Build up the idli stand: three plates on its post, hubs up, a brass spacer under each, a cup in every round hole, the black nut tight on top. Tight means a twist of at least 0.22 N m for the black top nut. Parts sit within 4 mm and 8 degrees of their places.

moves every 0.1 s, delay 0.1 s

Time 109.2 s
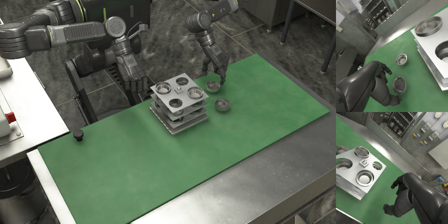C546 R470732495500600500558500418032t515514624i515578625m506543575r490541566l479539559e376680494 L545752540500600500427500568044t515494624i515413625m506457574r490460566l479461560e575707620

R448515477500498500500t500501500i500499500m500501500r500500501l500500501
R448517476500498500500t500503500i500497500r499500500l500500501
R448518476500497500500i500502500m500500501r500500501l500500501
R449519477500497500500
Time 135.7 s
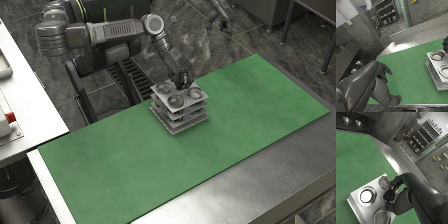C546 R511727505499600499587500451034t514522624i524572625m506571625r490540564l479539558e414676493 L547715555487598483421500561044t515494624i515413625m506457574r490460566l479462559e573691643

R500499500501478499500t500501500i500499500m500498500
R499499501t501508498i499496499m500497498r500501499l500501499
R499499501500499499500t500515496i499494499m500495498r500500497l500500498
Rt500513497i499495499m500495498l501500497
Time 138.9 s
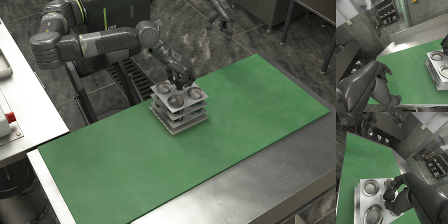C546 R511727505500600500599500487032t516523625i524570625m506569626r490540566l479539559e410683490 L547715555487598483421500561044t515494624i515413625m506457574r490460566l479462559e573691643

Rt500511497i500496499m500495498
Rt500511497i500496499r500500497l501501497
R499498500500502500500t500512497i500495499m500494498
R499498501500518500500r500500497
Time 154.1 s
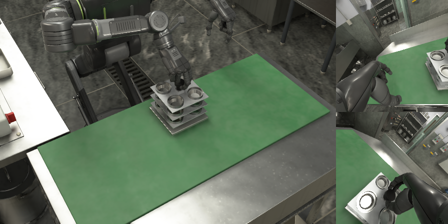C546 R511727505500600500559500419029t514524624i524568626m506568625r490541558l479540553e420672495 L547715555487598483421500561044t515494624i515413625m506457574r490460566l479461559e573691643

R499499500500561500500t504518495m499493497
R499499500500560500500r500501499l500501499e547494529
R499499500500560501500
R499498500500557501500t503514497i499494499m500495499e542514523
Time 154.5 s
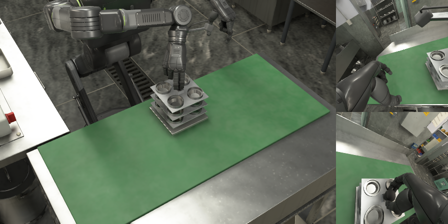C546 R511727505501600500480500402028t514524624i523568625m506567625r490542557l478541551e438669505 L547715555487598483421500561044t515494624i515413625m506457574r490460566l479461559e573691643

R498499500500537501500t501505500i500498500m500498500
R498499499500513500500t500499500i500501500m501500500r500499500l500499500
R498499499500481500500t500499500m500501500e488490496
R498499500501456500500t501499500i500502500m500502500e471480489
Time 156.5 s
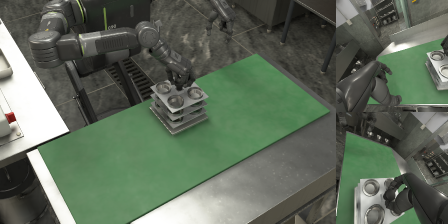C546 R511727505500600500599500483028t515525624i524569626m507568625r490541562l479539556e410682490 L547715555487598483421500561044t515494624i515413625m506457574r490460566l479461559e573691643

R499499501500548500500t501518495r500500497l500500498
R499499500500554500500r500501497l500500498
R499499500500558500500
R499499500500560500500t503518495r500501498l500501498
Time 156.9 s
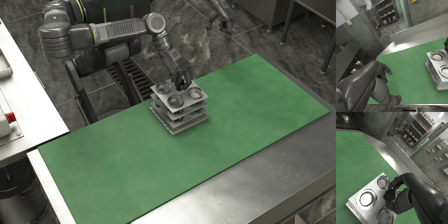C546 R511727505500600500567500426028t514525624i524568625m507568625r490541559l479540553e418676493 L547715555487598483421500561044t515494624i515413625m506457574r490460566l479461559e573691643

R499499500500561500500e550485527
R499499499499560501500
R499498499499560501500r499501499l500501499e548504526
R499499499500561501500
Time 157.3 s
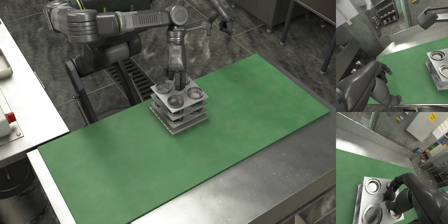C546 R511727505500600500480500402029t513524624i524568625m507568625r490542557l478541552e441671505 L547715555487598483421500561044t515494624i515413625m506457574r490460566l479461559e573691643

R498499500500549500500t502510498i499496499m500496499
R498499500500526500500t501500500i500501500m500499500r501499501l500499501
R498499500500496500500t501499500m500501500
R499498500500467500500t501498500i500502500m500502500e480479495
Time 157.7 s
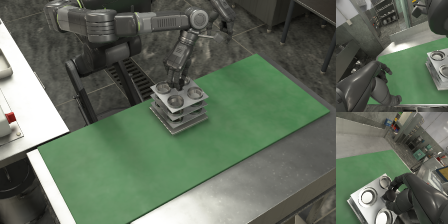C546 R511727505500600500444500417031t513523624i524569625m507569625r490541557l478541552e448674509 L548715555487598483421500561044t515494624i515413625m506457574r490460566l479462559e573691643

R498499500500448500500t501499500i500502500m500502500e466473489
R497498500500441501500t500498500i500503500m500503500
R497500500500440501500t500497500i500503500m500503500
R499499500501440500500
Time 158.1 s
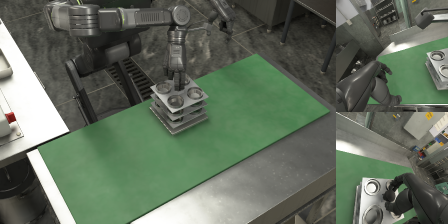C546 R511727505500600500506500400036t514521624i524571625m507572625r491541558l478540552e437667505 L547715555487598483421500561044t515494624i515413625m506457574r490460566l479461559e573691643

R499500501501440500500i500502500r500500502l501500502
R499499501501439499500t501500500m500501500r499499504
R499499501500441499500t501507500i500496500m500495500r499499508l501499507e460522481
R498499500500447499500t501506500
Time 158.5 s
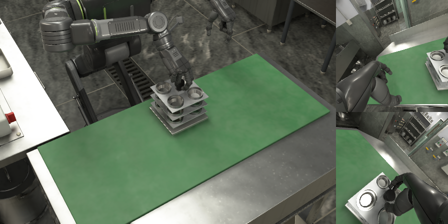C546 R511728505499600500578501438040t514519624i524573625m507573625r490540560l479540554e419672495 L547715555487598483421500561044t515494624i515413625m506457574r490460566l479461559e573691643

R499498500500454499500t501506500i500495500
R499498500501471499500t500505500i499500500m499500500
R499499500501487499500t500505499i499497500m500497499
Rt500512497i499495499m500494498r500500497l500500498
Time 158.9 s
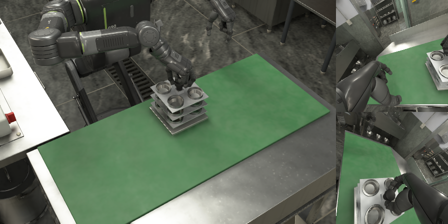C546 R511727505500600500599500486031t516524625i524570625m506570625r490540566l479539559e410680491 L547715555487598483421500561044t515494624i515413625m506457574r490460566l479461559e573691643

R499499500t500514496i500492498m500493497
Rm500493498l501500497
R499499500500510500500t500515496i499492498m500492498r500500497l501501497
R499499500500528500500m500493498
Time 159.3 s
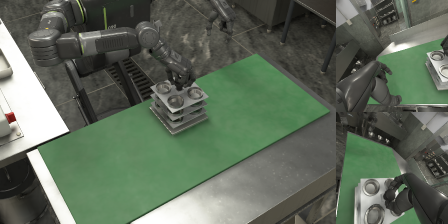C546 R511728505500600500599500486029t516525624i524569625m506568625r490540563l479539557e410681490 L547715555487598483421500561044t515494624i515413625m506457574r490460566l479462559e573691643

R499499501500543500500i499493499r500500497l500500498e517480509
R499499501500552500500r500500497l500500498
R499499500500557500500
R499499500500559500500t502518495i499492498m499491497r500501497l500501498
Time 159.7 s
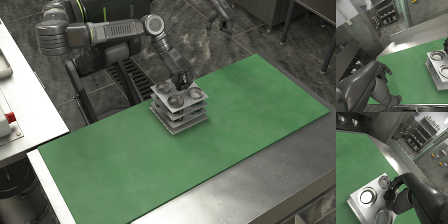C546 R511728505500600501567500426029t514525624i524568625m507568625r490540559l479540554e419672495 L547715555487598483421500561044t515494624i515413625m506457574r490460566l479461559e573691643

R499499500499560500500l500501498
R499499500499560500500
R499499499500561501500r500501499l500501499e549496529
R499499499500560501500
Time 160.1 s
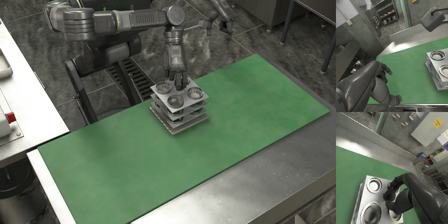C546 R511728505501600500500500400028t513525624i524568625m506568625r490541557l478541552e434669502 L547715555487598483421500561044t515494624i515413625m506457574r490460566l479462559e573691643

R498499500500556500500t503514497i499495499m500494498e540515521
R498499500500538500500t501505499i500499499m500498499
R498499500501513500500t501500500i500501500m500501500r500499500l500499500
R498499500501481500500t500499500i500502500m500501500e490491496
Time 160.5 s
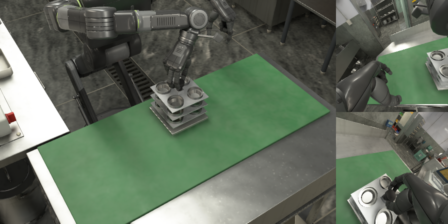C546 R511728505500600499441500419030t513524624i524568625m506568625r490542557l478542551e449672510 L548715555487598483421500561044t515494624i515413625m506457574r490460566l479461559e573691643

R498499500500456500500t501499500i500502500m500502500e472481489
R498499500500443500500t500498500i500503500m500502500
R498499500500440501500t500497500i500504500m500504500e456499474
R498499500500440500500t500497500
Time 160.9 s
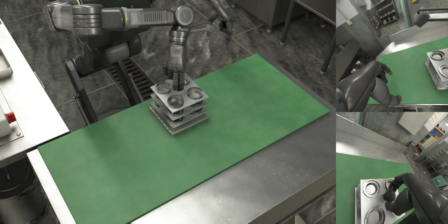C546 R511728505500600500496500400035t513521624i524571625m506571625r490541557l478541552e439667506 L547715555487598483421500561044t515494624i515413625m506457574r490460566l479462559e573691643

R499500501500440500500t500498500r500500501l501500501
R499499501501439500500t501500500r500500503l501499502
R499498501501441500500t502504500i500498500m500497500r500500509l501498508
R498499500500444499500t502506500i500496500m500495500
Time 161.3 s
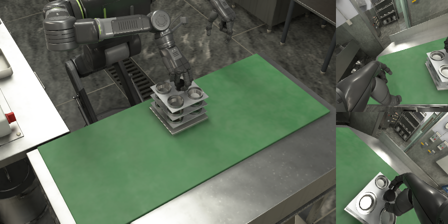C546 R511728505499600500571501430040t514519624i524573625m506573625r490540559l479540553e421672496 L547715555487598483421500561044t515494624i515413625m506457574r490460566l479461559e573691643

R498499501500449499500i500496500
R499499500501461499500t500505500i500496500m500495500
R500499500501480499500t500504500i499500500m501500500
R499499500501494499500t500505499i499498500m500498499
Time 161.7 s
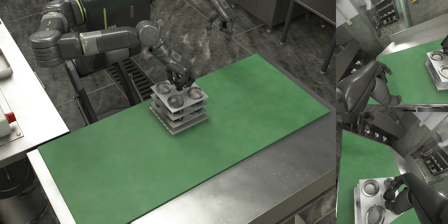C546 R511728505500600499599500485031t515523625i524570625m506569625r490540566l479539560e410681490 L547715555487598483421500561044t515494624i515413625m506457574r490460566l479462559e573691643

Rt501512497i499495499m500496498r500500497l500500498
Rt501518495i499492498m499492497l501500497
R499499500500504500500r500500497
R499499501500519500500i499491498m500492498r500500497l501501497
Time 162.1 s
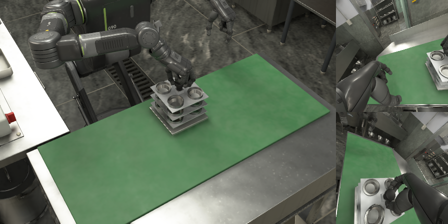C546 R511728505500600500599500486029t515525624i524570625m506568625r490540563l479539557e410683490 L547715555487598483421500561044t515494624i515413625m506457574r490460566l479461559e573691643

R499499501500537500500r500500497
R499499501500547500500l500500498e522472513
R499499501500549500500r500500497l500500498
R499499500499550500500
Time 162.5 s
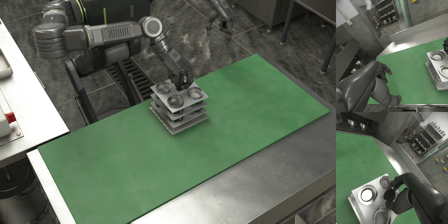C546 R511728505500600500581500441029t514525624i524569625m506568625r490540560l479539555e414676492 L547715555487598483421500561044t515494624i515413625m506457574r490460566l479461559e573691643

R499499500499550500500t503517495r500501497l500501498
R499499500500550500500
R499499500500550500500
R499499499500550501500r499501499l500501499
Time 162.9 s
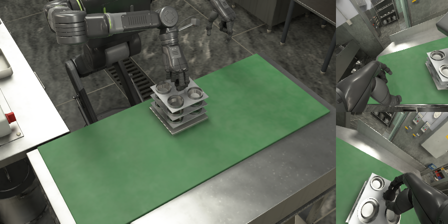C546 R511728505501600500516500401029t514525624i524568625m506568625r490541557l479540552e432669502 L547715555487598483421500561044t515494624i515413625m506457574r490460566l479461559e573691643

R499499500500547501500t503514497i499495499m500494498
R499499500500531501500t501505499i500498499m500498499r500500499
R499499499500511500500t500499500i500501500m500501500r501499500l500499501
R499499499500484500500i500502500m500501500
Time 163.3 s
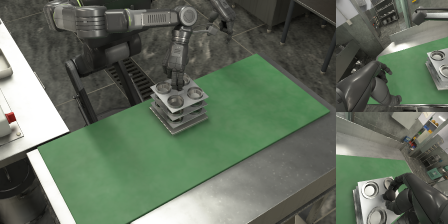C546 R511728505500600500473500404030t513524624i524569625m506568625r490542557l478541552e442669507 L548715555487598483421500561044t515494624i515413625m506457574r490460566l479461559e573691643

R498499500500464500500t501499500i500503500m500502500r500500501
R498499500500453500500t501499500i500503500m500503500
R498499500500450500500t500498500i500503500m500504500e460501480
R498499500500450500500t500498500m500503500
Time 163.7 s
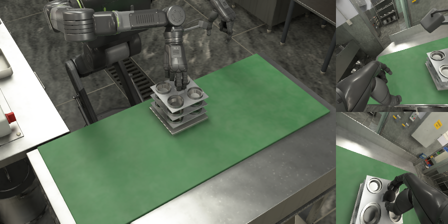C546 R511728505500600500529499404036t514521624i524572625m506571625r490541558l478540553e430669500 L547715555487598483421500561044t515494624i515413625m506457574r490460566l479461559e573691643

R498499501500449501500i500501500
R498499501501450500500m500501500r500500502l501500501
R499499501501450500500t501504500i500498500m500497500r500499508l501499507
R498499500501451500500t501505500i500496500m500495500
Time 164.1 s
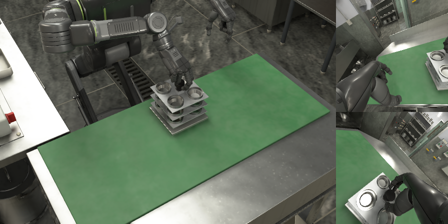C546 R511728505499600500583501444038t514520624i524573625m506573625r491541560l479540555e415675493 L547715555487598483421500561044t515494624i515413625m506457574r490460566l479462559e573691643

R499499500500453499500t501505500
R499499499500468498500t501504500i500496500m500495500
R499499500t500502500i499500500m500499500
Rt500509498i499497499m500497499r500500499l500500499
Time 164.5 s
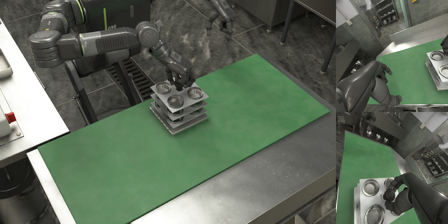C546 R511728505500600499599499486031t515523625i524570625m506568625r491540566l479539560e410682490 L547715555487598483421500561044t515494624i515413625m506457574r490460566l479461559e573691643

R499499501501500500500t501515496i499494499m500495498r500500497l500500497
Rt501517495i500493498m500493497
Rt501517495i500492498m500492497r500500497l501500497
R499499501500508500500t501517496r500500497l501501497
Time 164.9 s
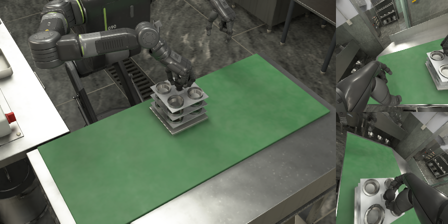C546 R511728505500600500599500486029t515525624i524569625m506568625r491540563l479539557e410682490 L547715555487598483421500561044t515494624i515413625m506457574r490460566l479461559e573691643

R499499501500526500500
R499499501500542500500r499500497l500500498e516473511
R499499501500548500500r499500497l500500498
R499499501499549500500
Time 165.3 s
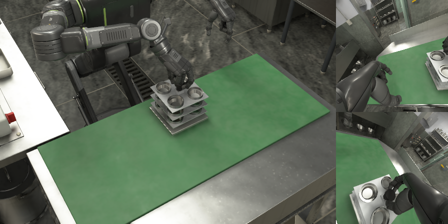C546 R511728505500600501586500450028t513525624i524569625m507568625r490540560l479540554e412677492 L547715555487598483421500561044t515494624i515413625m506457574r490460566l479461559e573691643

R499499500499549500500
R499499500500550500500t504517496r500501498l500501498
R499499500500550500500
R499499500500550501500
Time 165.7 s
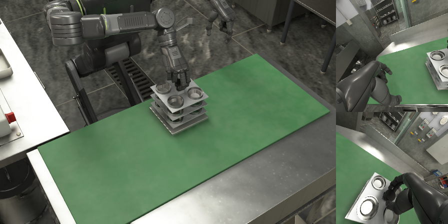C546 R511728505501600501536500407028t513525624i524568625m507568625r490540557l479540552e426670498 L547715555487598483421500561044t515494624i515413625m506457574r490460566l479461559e573691643

R499499500500550501500r500502499l500501499
R499499500500541501500t502510498i499496499m500496499r500501500
R499499499499524500500t500501500i500499500m500499500r500499500l500500501
R499499499500500500500t500499500i500501500m500501500r500499501l500499501
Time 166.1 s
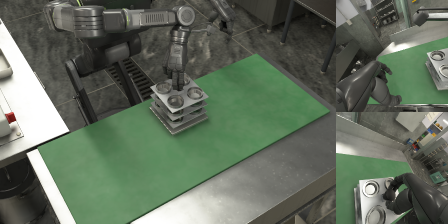C546 R511728505500600500476500403029t513525624i524569625m507568625r490542556l478542551e441669506 L548715555487598483421500561044t515494624i515413625m506457574r490460566l479461559e573691643

R499499499500476500500t501499500i500502500m500502500
R498499500500458500500t501499500i500503500m500502500e469494485
R498499500500452500500t500498500i500503500m500503500
R498499500500451500500t500498500
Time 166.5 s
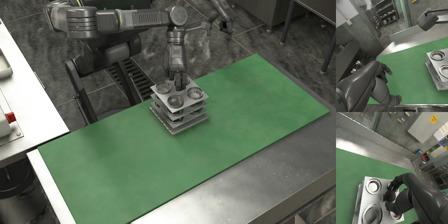C546 R511728505500600500520500402035t513521624i524571625m507571625r490541557l478541552e432668502 L547715555487598483421500561044t515494624i515413625m506457574r490460566l479461559e573691643

R498499500500450500500
R498499501500450500500
R498499501500450500500t501499500m500501500r500500503l501500502
R499499500500451500500t502506500i500497501m500495500r500499509l501499508
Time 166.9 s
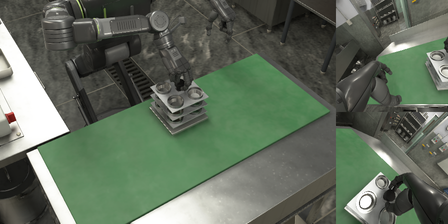C546 R511728505499600500578500437038t513520624i524572625m507572625r490541558l478540552e417673494 L547715555487598483421500561044t515494624i515413625m506457574r490460566l479462559e573691643

R498499500501452500500
R499499500501459499500i500496500r500500506
R499499500501476498500t500499500i500494500m499500500
Rt500505499i499497499m500498499
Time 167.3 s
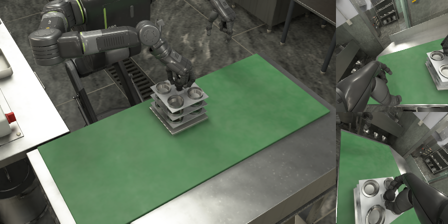C546 R511728505500600500599500484031t515523625i524570626m506569625r490540566l479539560e410680491 L547715555487598483421500561044t515494624i515413625m506457574r490460566l479461559e573691643

Rt500513497i499495499m500495498r500500498l500500498
Rt501516496i499495498m500494498r500500497
R498499500500502500500i499494499l501500497
R499499500500515501500t502521494i499490498m500491497r500500497
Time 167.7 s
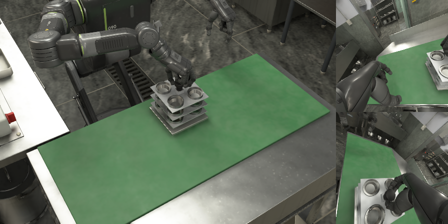C546 R511728505501600500599500487029t515525624i524569625m506568625r490540564l479540558e410682490 L547715555487598483421500561044t515494624i515413625m506457574r490460566l479461559e573691643

R499499500500532501500t502525492i498488497m500488496r500500497l501501498
R499499501500546500500t502526492i498487496l500500498e519473512
R499499501499553500500t503527491i498487496m499487495r500500497l500500498
R499499500500556500500t504530490i498485496m499486495l500500498
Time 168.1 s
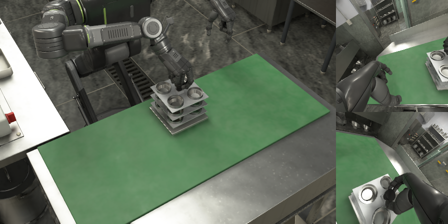C546 R511728505500600500577500436028t514525624i524568625m506568625r490540561l479540555e417673494 L547715555487598483421500561044t515494624i515413625m506457574r490460566l479461559e573691643

R499499500500558500500t505533487i498484495m499484494r500500497l500501498
R499499500500558500500t505534487l500501498
R499499500499558500500r500501498l500501498e548490528
R499499500499548500500t506534487l500501498
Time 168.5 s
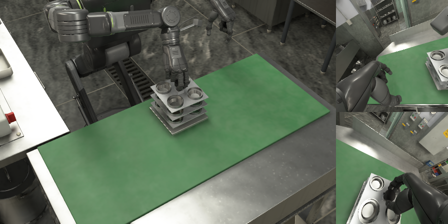C546 R511728505500600500518500402027t511526624i525567625m506567625r490540558l479541553e430668501 L547715555487598483421500561044t515494624i515413625m506457574r490460566l479461559e573691643

R498499500500528501500t512534487
Rt515533487r499501499
Rt517533487m500484493
hold
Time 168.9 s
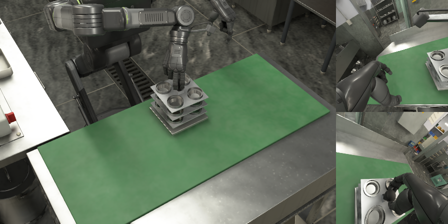C546 R511728505500600500484500401025t506527623i526566625m506567625r490541557l478542551e440667507 L548715555487598483421500561044t515494624i515413625m506457574r490460566l479461559e573691643

Rt515527492i497489497m500487495r500501499
Rt506511498i498496499m499495498r500501500
Rt499500500i500501500m499500500r500499500
Rt499499500i500501500m499501500r500499500
Rt500499500i500501500m500502500
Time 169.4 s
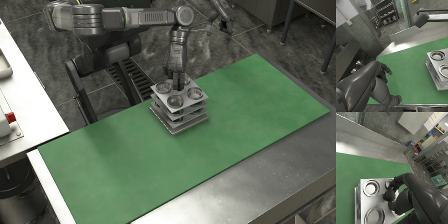C546 R511728505500600500484500401028t505525624i526567625m506568625r490541556l478542551e440667507 L547715555487598483421500561044t515494624i515413625m506457574r490460566l479462559e573691643

Rt501499500i500502500m500503500
Rt502495500i500505500m500505500r500500501l500500501
Rt506488500i499512500m500510500r500498503l500499504
Rt507490500i498510500r500499506l500499503
Rt506494500i498506500r500500504l501498505
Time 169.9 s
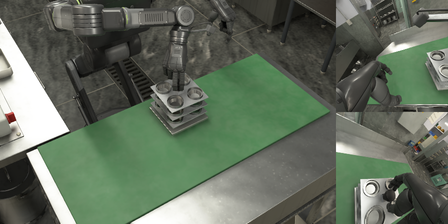C546 R511728505500600500484500401044t509517624i526576625m506576625r490540558l478541553e440667507 L547715555487598483421500561044t515494624i515413625m506457574r490460566l479462559e573691643

Rt504499500r500500503l500500503
Rr500501504l500500503
R498498500l500500502
R498493500r500500502
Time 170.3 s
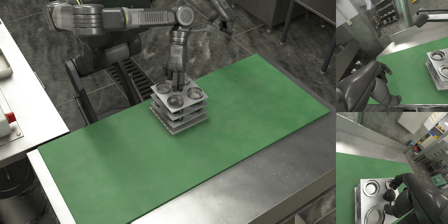C546 R511728505500600500484500401051t514514624i524579625m506579625r490540564l478540557e440667507 L547715555487598483421500561044t515494624i515413625m506457574r490460566l479462559e573691643

R498487500r500500502
R494480499500500499500l500500501
R487476498r500500501
R471477495499501497500l501499501
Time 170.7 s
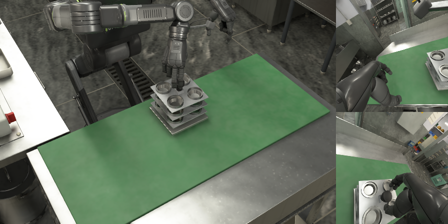C546 R509721505500600500484500401051t514514624i524579625m506579625r490540566l478540559e437664507 L548715555487598483421500561044t515494624i515413625m506457574r490460566l479461559e573691643

R456481492499501495500e455482489
R445486490499502494500e443479490
R441490490499502494500e439485490
R439494490499502494500e436495489
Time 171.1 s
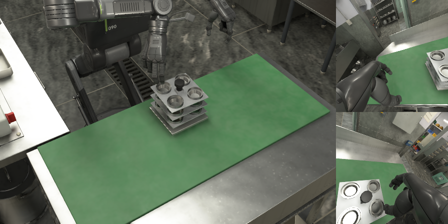C546 R493716501507600498482500402051t514514624i524579625m506579625r490540566l479539559e422659503 L547715555487598483421500561044t515494624i515413625m506457574r490460566l479461559e573691643

R439496489499502495500e434503490
R440498489499502495500e433508494
R440499489499502495500
R444500490499502495500
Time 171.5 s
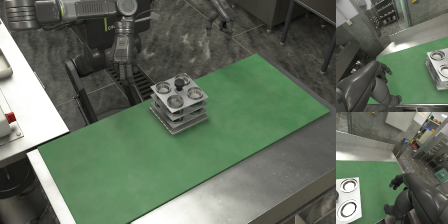C546 R466714496516599496479500402051t514514624i524579625m506579625r490540566l479539559e388660500 L547715555487598483421500561044t515494624i515413625m506457574r490460566l479461559e573691643

R450501492500501496500
R464501494500501498500
R478500496
R490500498
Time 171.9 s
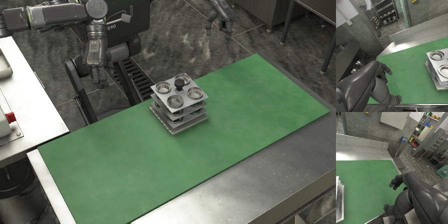C546 R451715494521598495478500402051t514514624i524579625m506579625r490540566l479539559e372666501 L547715555487598483421500561044t515494624i515413625m506457574r490460566l479461559e573691643

hold
R500500500500500500500
R500499500
hold
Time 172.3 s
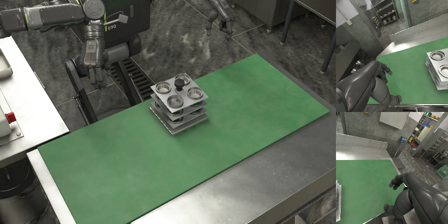C546 R450715494520598495478500402051t514514624i524579625m506579625r490540566l479539559e369668501 L547715555487598483421500561044t515494624i515413625m506457574r490460566l479461559e573691643

hold
hold
hold
hold
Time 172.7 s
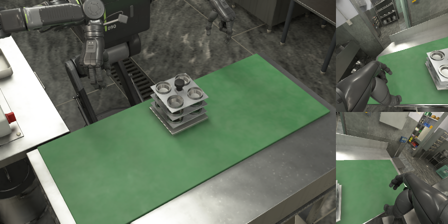C546 R450715494520598495478500402051t514514624i524579625m506579625r490540566l479539559e369668501 L547715555487598483421500561044t515494624i515413625m506457574r490460566l479461559e573691643

hold
